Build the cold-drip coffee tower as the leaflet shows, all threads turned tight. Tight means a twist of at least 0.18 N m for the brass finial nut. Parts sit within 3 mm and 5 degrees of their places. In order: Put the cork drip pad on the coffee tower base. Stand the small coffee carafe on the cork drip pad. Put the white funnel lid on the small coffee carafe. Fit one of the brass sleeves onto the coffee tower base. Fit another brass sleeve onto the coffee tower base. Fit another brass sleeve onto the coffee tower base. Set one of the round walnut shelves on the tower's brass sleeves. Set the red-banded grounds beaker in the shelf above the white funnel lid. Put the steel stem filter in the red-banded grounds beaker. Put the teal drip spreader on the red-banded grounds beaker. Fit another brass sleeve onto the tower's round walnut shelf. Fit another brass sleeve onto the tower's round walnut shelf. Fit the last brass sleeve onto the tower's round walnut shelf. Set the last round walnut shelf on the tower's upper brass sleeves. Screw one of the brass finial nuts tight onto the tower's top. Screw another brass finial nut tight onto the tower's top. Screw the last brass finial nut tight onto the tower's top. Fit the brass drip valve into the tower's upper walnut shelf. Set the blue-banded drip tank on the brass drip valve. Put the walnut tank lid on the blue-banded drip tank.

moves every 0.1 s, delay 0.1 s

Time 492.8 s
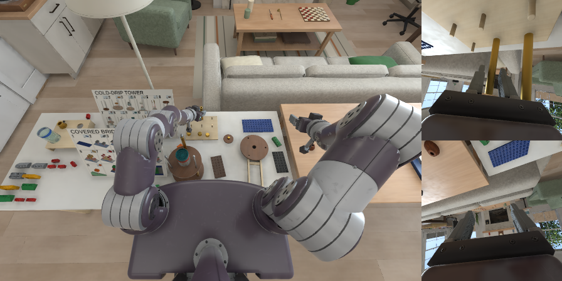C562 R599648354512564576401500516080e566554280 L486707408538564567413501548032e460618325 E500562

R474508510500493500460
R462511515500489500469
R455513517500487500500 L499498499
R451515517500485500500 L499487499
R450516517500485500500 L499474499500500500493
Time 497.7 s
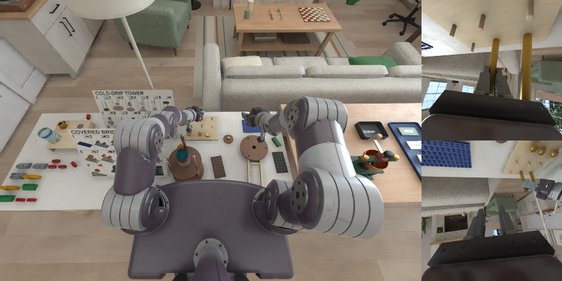C562 R545667375473564572406500465032e554571297 L486708408537565567412500548015e460618324 E500562

L499497499
L500487500
L499475499
L496465495
R498500499 L491459491
R488503503500498500500 L486456487501501500500
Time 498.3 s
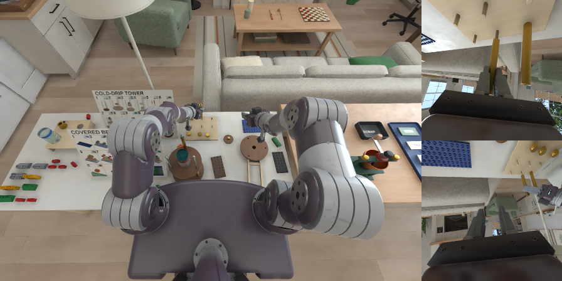C562 R545667375473564572406500465032e554571297 L485700407537565567412500548015e460610323 E500562

R476507508500496500500 L482457484
R464511512500494500500 L480457482
R457514515500492500500e491509507 L480457482500501499500e488456487
R454515516500492500500 L480457482
R453515516501493500500 L481456482500501500500
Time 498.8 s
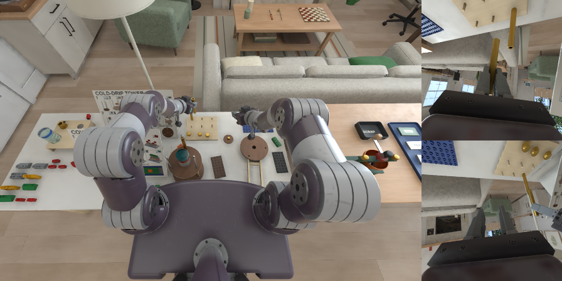C562 R528673381466565568410500456032e547580303 L475675398537564567413500549015e453583313 E500562

R454515516501493500500 L481457481
R454514516500493500500e479518522 L480456481e494478488
R455514516500494500500e479521518 L481457482
R454514516501495500500 L480456482
R454514516501495500500 L480456481
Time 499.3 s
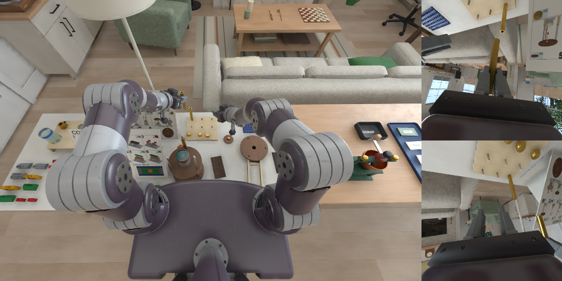C562 R506681390459565564416500446032e538589311 L465656389537564567413500549015e449568303 E500562

R454514517500495500500 L481457482500500499500
R454515517500496500500 L484463485
R456514516501496500500 L488472488500500500500
R462512514501497501500 L493483493
R472509510500498501500 L499493497500500500500
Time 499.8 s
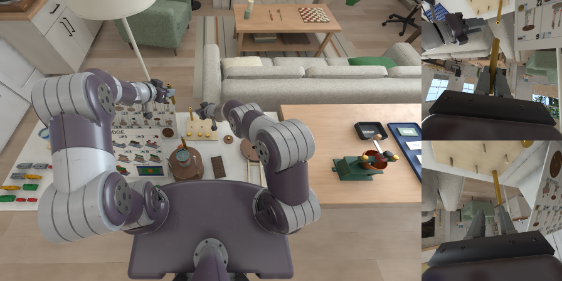C562 R480691400454565561421500439032e524606319 L456635380537564567413500549015e447552290 E500562

R485504505
R495500501501499500500
hold
hold
hold
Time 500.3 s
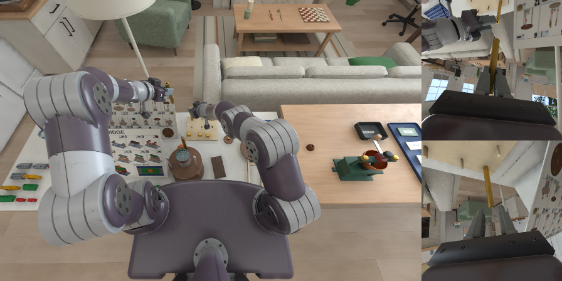C562 R473693402452564560422500438032e522608321 L456635380537564567413500549015e447552290 E500562

hold
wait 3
R502499499 L502498499
hold
R502499499
L501499498
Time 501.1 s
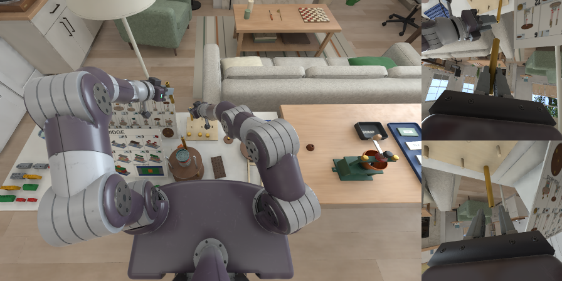C562 R474693402452564560422500438032e522608321 L456635380537564567413500549015e447552290 E500562

hold
hold
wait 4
R498508503 Le501505498
R494517507499500500500
R493524509
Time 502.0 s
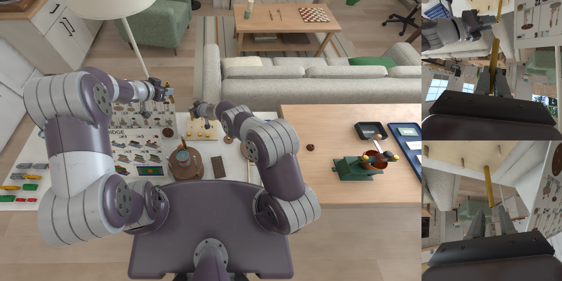C562 R473693403452564560422500438032e522609321 L456634380537564567413500549015e447552290 E500562

R493525510
R494526508
R494522507
R497511503
R500503500
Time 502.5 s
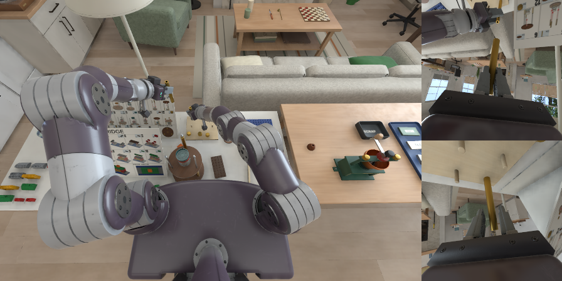C562 R469706408452565559422499438032e519623326 L456633380537564567413500549015e447551289 E500562

hold
hold
R501499499501500500477 L501496493
L501493486
R501498499500500500500 L501492482
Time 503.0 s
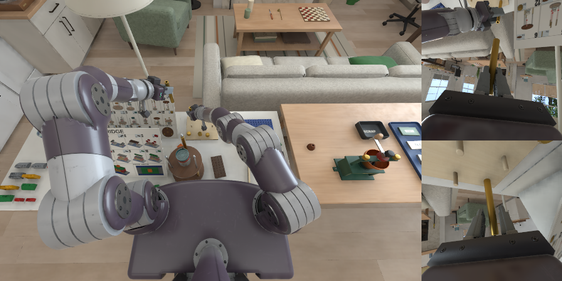C562 R469707408452564560422500438015e519625325 L456632378537564567413500548015e448550286 E500562

R501496499 L501493484
R501485499 L501495490
R502474498
R507468496
R514467493500499500500
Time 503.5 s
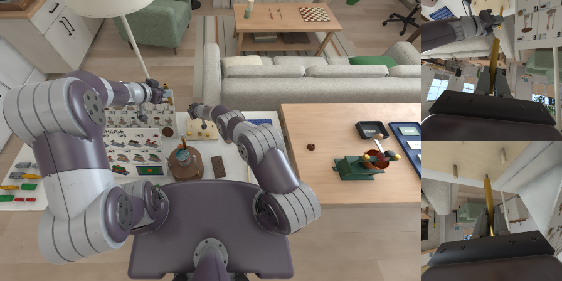C562 R470700408452565560422500438015e520616325 L456630373537564567413500549015e448548283 E500562

R524467490500498500500
R534467486500496500500
R538467484500496500500
R539466484500496501500
R539466484500497500500
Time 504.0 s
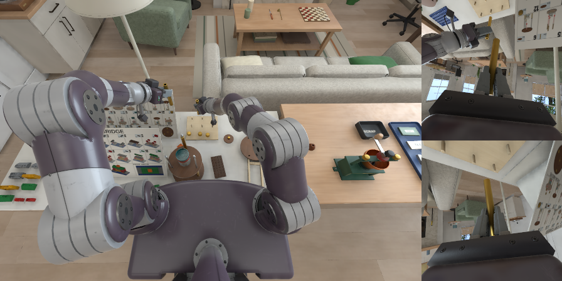C562 R483685403450564558424500435015e528599322 L456630373537564567413500549015e448548283 E500562

R539467484499497500500
R539467484499497500500
R538468485500497500500
R539467485
R539467484500498500500
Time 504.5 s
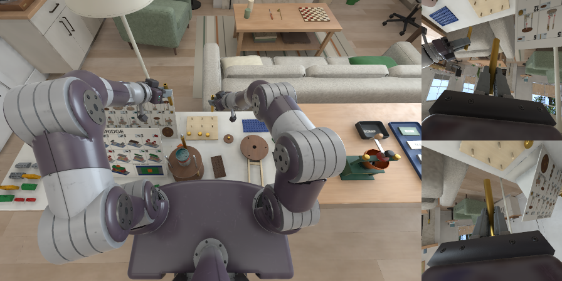C562 R503667395447564555428500431015e541579316 L456630373537564567413500549015e448548283 E500562

R539466484
R538467485500498500500
R539466485
R539466485
R539467485
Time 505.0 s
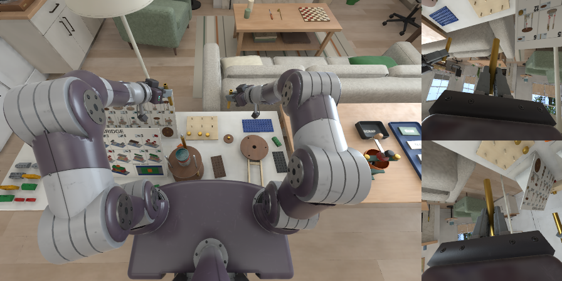C562 R526648386446564554430501429015e554561305 L456630373537564567413500549015e448548283 E500562

R538468485
R533472487
R525478490
R514487494
R505494498
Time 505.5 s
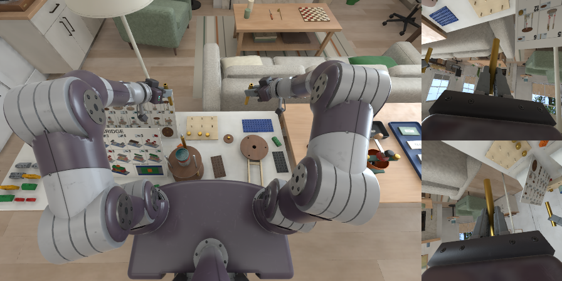C562 R542635381446564554430501429015e559554299 L456630374537564567413500549015e448548283 E500562

hold
hold
hold
R500499498500500501500
L499499498
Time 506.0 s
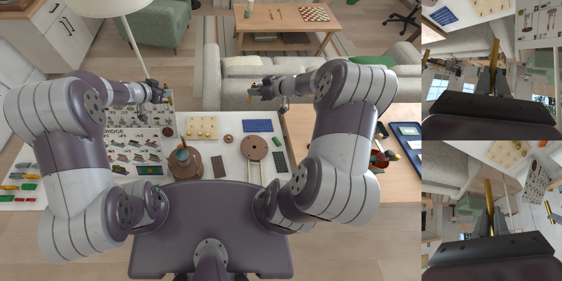C562 R543634380446564554430500429015e560553298 L456630373537564567413500549015e448548283 E500562

Re502491506 Le497490509
Re502491507 Le497491509
hold
hold
hold
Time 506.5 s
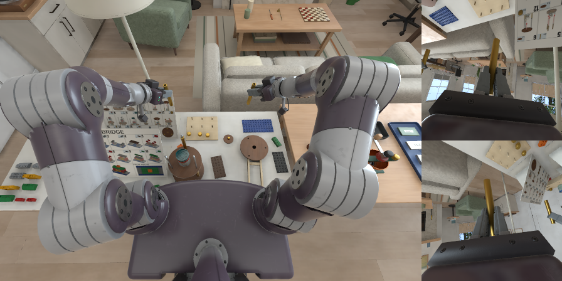C562 R543635380445564553430500429015e560552300 L456631373537564567413500549015e447547285 E500562

B497500500
B488500500
B475500501
B462500501
B451500501
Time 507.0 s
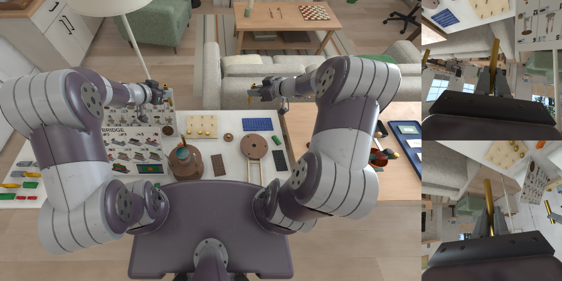C563 R543636379445565553430499429015e560551297 L456632372537565567413500549015e447547282 E500562

B443500501
B439499501
B438499501
L500500502 B439500501
B444500501
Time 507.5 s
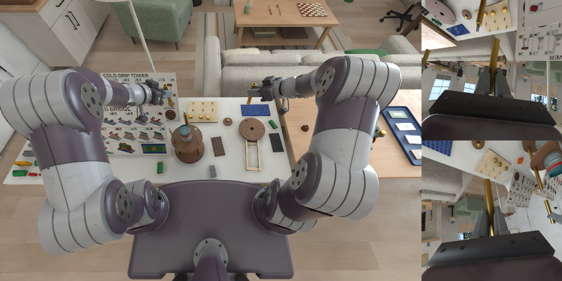C562 R543635380445564554430500429015e560552297 L456631373537564567413500549015e447547282 E500562

B451500501
B461500501
B474500501
B487500500
hold
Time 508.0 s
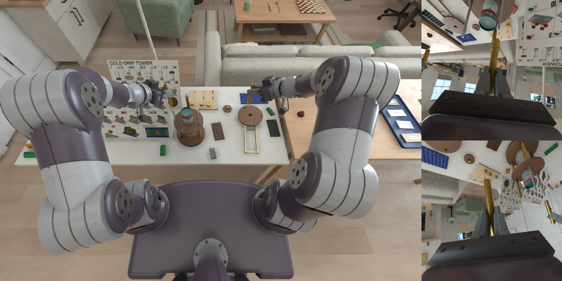C562 R543634381445564554430500429015e560552302 L456630374537564567413500549015e447547288 E500562

R500501504
hold
hold
hold
Re499505496 L500503496
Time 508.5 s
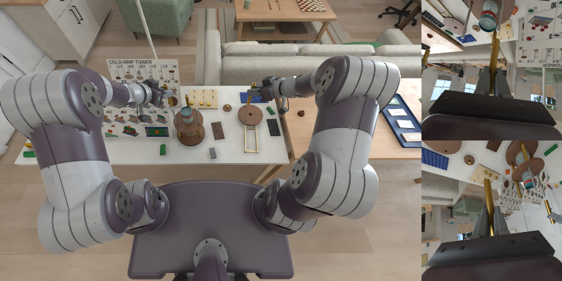C562 R543635380445564553430500429015e560552299 L456631373537564567413500549015e447547285 E500562

L500508498
L500506499
hold
hold
hold
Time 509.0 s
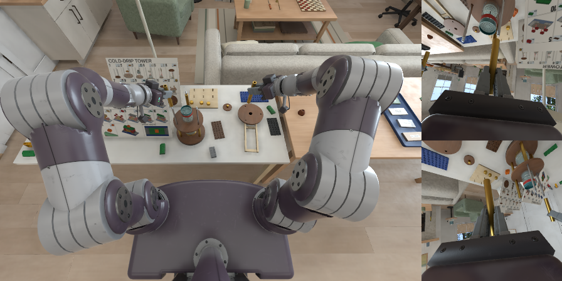C562 R543633380445564553430500429015e560551299 L456631373537564567413500549015e447547285 E500562

hold
hold
hold
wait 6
L500499500
hold
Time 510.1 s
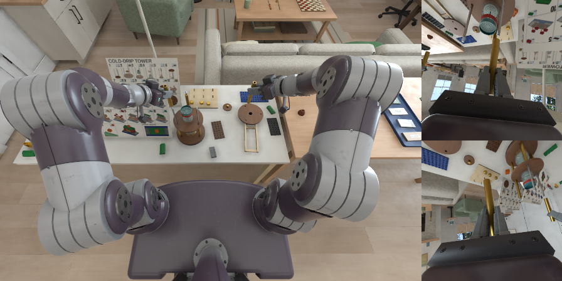C562 R543633380445564554430500429015e560551299 L456631373537564567413500549015e447547285 E500562

hold
hold
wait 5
Re500501500 L499502500500500501500e499498505
L499505500e498500507
L499505500e498501506
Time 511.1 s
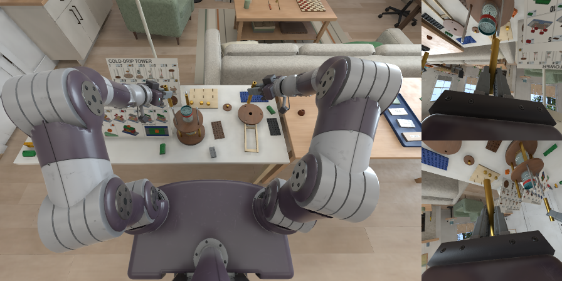C562 R543633380445564553430500429015e560551299 L455633374537565567413499549015e447547286 E500562

Re500501501 L499504499e499500505
L500503499
L500504498
L500504498
L500503499
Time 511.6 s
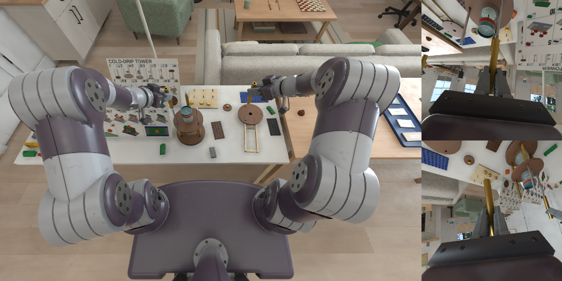C562 R543634380445564554430500429015e560552299 L455636374537565567413499549015e446548289 E500562

L500501499
hold
hold
L500507499
L500517499
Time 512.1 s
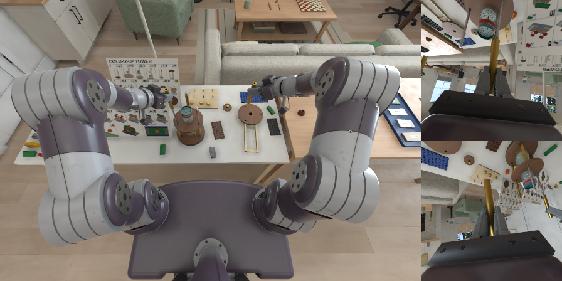C562 R543634380445564554430500429015e560552299 L455637374537565567413499549015e446549289 E500562

L500526499
L499530499
L499534498
L499537498
L500538498
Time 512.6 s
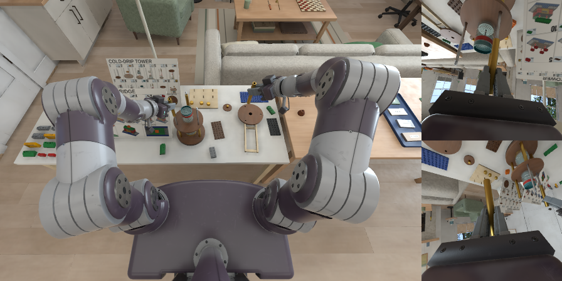C562 R543634380445564554430500429015e560552299 L455653374537564567413499549015e445559295 E500562

L500536498e496527516
L499530498e497520515
Re501499502 L499522498e498518509
L500515498e499513506
L500510498
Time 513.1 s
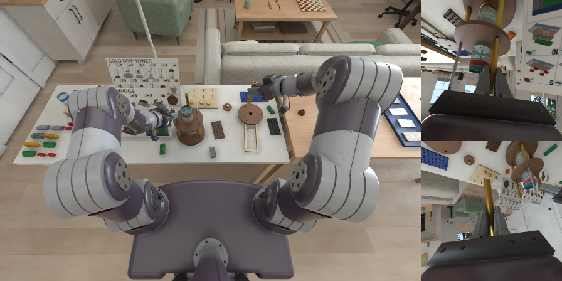C562 R543633380445564553430500429015e560551298 L455669374537564567413500549015e442571302 E500562

hold
hold
L500502499
hold
hold
R486498498500496500500 L500502499499500501512
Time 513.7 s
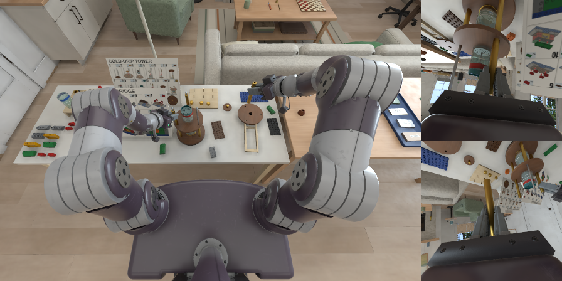C562 R543633380445564554430500429015e560551299 L455671374537564567413499549015e442573304 E500562

R472496496500491500500 L499502497
R459494494500487500500 L493498488
R452494492500485500500 L486493477
R449493491501483500500 L480487473500497500500
R449493492501483501500 L475481476499493500500
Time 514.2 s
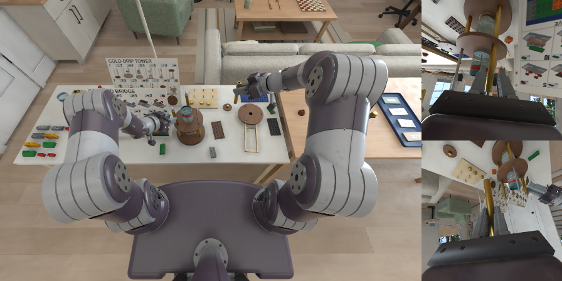C562 R525631378436565541446500416015e555551300 L452670367536565567412499548027e441571300 E500562

R449493493500483501500 L472476485498488500500
R449494492500483500500 L470472494497484501500
R450494493501484500500 L469469499497482501500
R450494492501485501500 L469468499496482501500
R455494493500486501500 L472471499496483501500
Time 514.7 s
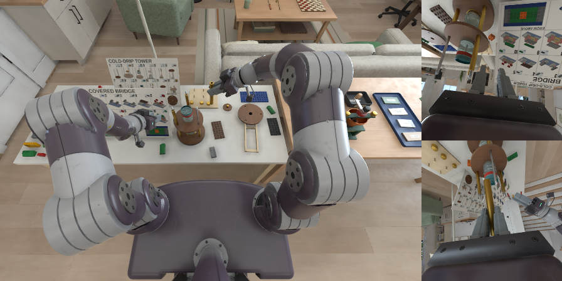C562 R497629374426565520474500403015e546552305 L436656362518568571403500524027e441559289 E500562

R462497493500488501500 L476475499497485500500
R475504496501492501500 L486485499499491500500
R488510498 L495494499
R497508499
R500502499500500500500
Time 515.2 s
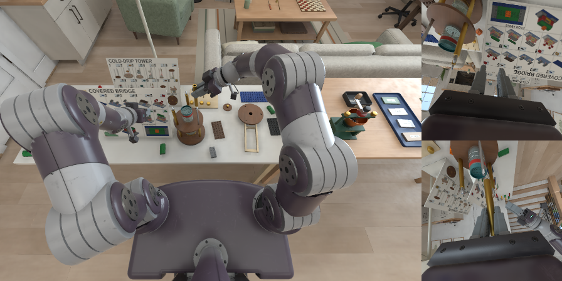C562 R483631372424564509489501401015e539556310 L428648362505570571400500507027e443552283 E500562

R501499498
hold
hold
hold
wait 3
R501502501
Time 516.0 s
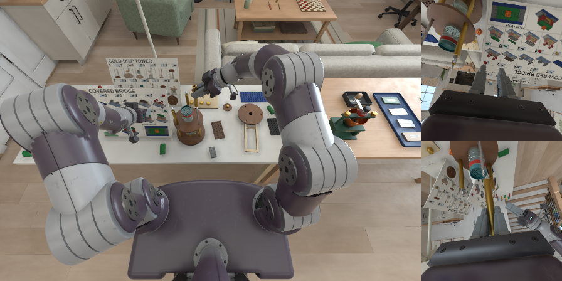C562 R483631372424564509489500401015e539557310 L428648362505570571400500507027e443552283 E500562

R501506503
R501506503
R501504501
R501504499
R501504498
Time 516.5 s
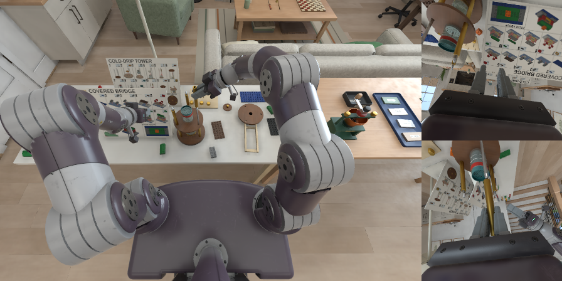C562 R483634373424564509489500401015e538559312 L428648362505570571400500507027e443552283 E500562

R501503498
R500503499 L501499499
hold
hold
hold
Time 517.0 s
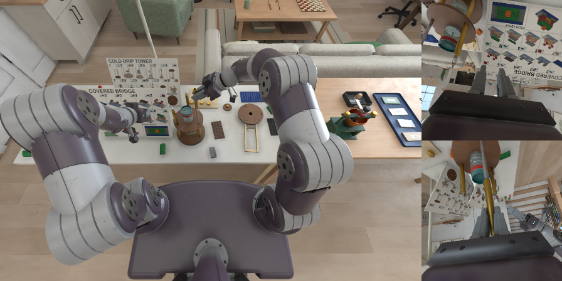C562 R483636373424564509489500401015e538560313 L428648362505570571400500507027e443552283 E500562

R501507499
R501517499
R501526499
R501531498
R501535499
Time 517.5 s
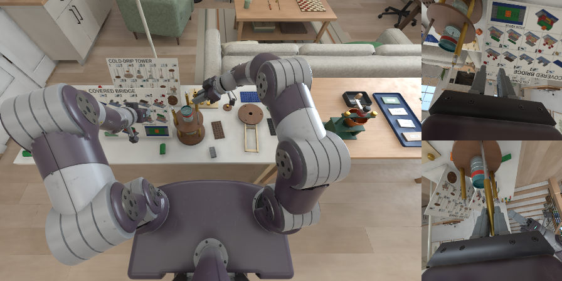C562 R483643373424564509489500401015e538564315 L428648362505570571400500507027e443552283 E500562

R501537498
R501537498
R501536498
R501530499
R501522499
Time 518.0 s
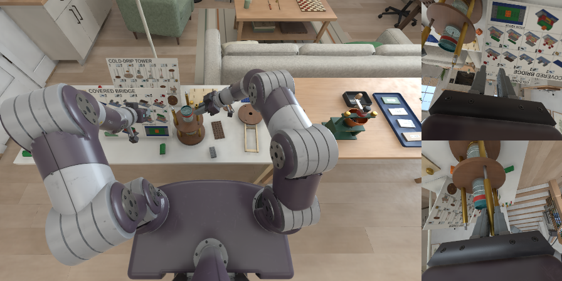C562 R483663373424564509489500401015e537577321 L428648362505570571400500507027e443552283 E500562

R501514498
R501510498
hold
hold
hold
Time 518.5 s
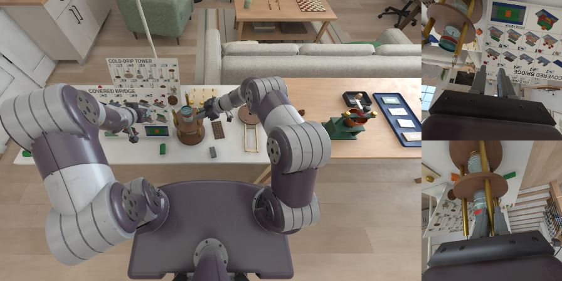C562 R483671374424564509489501401015e536582323 L428648362505570571400500507027e443552283 E500562

R500502498500500499511 L501499500500500500540
L501499499500500500540
R500500499500500500500 L501499499500500500537
hold
hold
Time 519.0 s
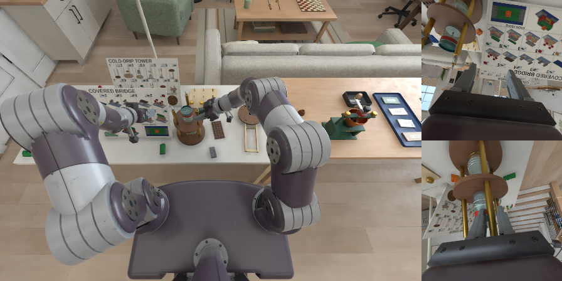C562 R482671373424564509489500401026e536583323 L428648362505570571400500507071e443552283 E500562

hold
R503498499 L500499499
R514496498
R527494496
R533492494500500497500
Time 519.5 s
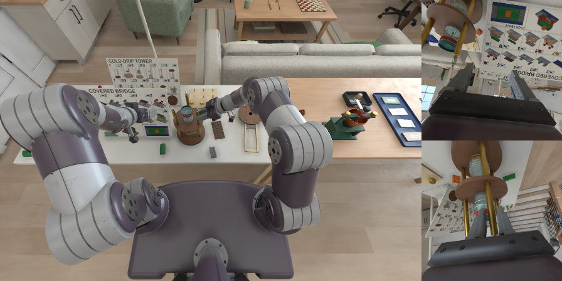C562 R489670373424564509488501401026e540581323 L428648362505570571400500507081e443552283 E500562

R533493492499501493500
R526495493498502487500
R520497494497502482500
R517498494497502481500
R517497494497502481500
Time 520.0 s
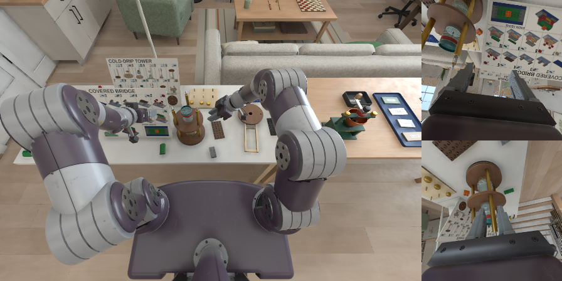C562 R502668370441581509485500401026e541570319 L428648362505570571400500507081e443552283 E500562

R517496494496502480500
R517496493496502480500 L503500498
R517496493497502480500e494491498 L513505495500503500500e502501502
R517495493496502480500e495495496 L526512492500506500500e503501506
R518495493496503481500 L538518488500510500500e504504510
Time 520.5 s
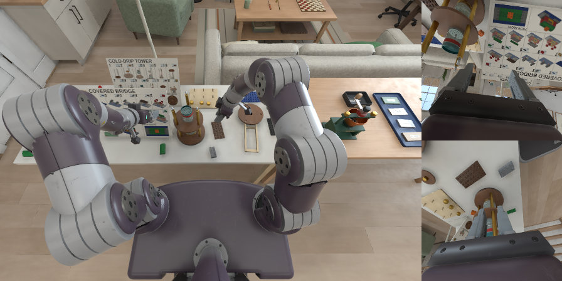C562 R511666367473596504481499402026e537563315 L433651361508571570401500512081e444552284 E500562

R518495494497506482500 L546522486500512500500
R515494495498511488500 L549525484500514500500
R513495495499516495500 L550525484500515500500
R512494495499519498500 L550524484500515500500
R512495494499520498500 L550524483500516500500
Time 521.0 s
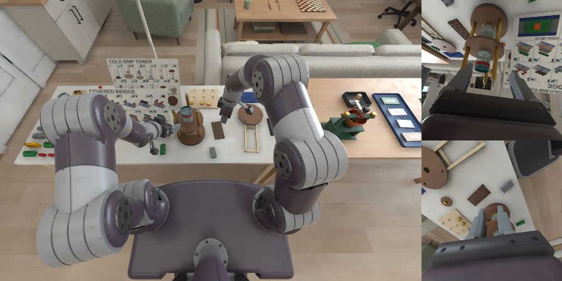C562 R518665364491599504463500407026e535560314 L456663354523571567406499533081e448559286 E500562

R512494495500520499500 L550524484500516499500
R512495495500519499500 L550524487500516499500
R512495495499519499500 L551526491500516499500
R511495495499519499500 L550526497500516499500
R511494495499519499500 L549525503500514500500
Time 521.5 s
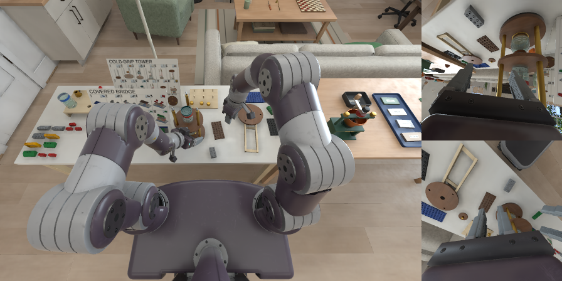C562 R524662362495600505429500429026e538556311 L485679349542571557420500560081e458573294 E500562

R511494494499519499500 L548525508500512500500
R511495494499519499500 L545525513500510499500
R511495494499519499500 L544525518500509499500e525527530
R511495495499518500500e502499498 L542524522500507500500e525527528
R511495495499518500500e504493499 L541524524500506500500e522532517
